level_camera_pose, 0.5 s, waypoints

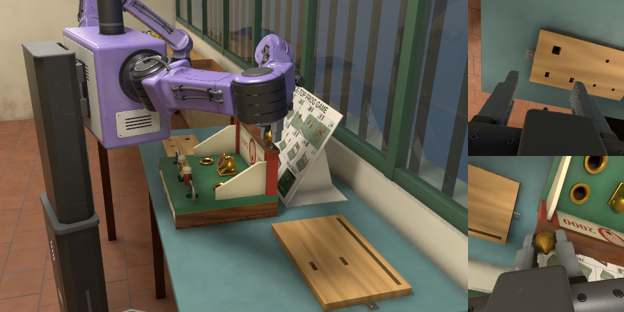R 98 418 1144, 0 100 0, -72 0 70, 26. L -188 482 1710, 0 100 0, 32 0 -95, 69. Base. Camera 653, 0 38 92, 100 0 0
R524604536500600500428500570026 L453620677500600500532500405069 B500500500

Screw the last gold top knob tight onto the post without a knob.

R525605537501600500428501570000 L453620677501600500532500405069
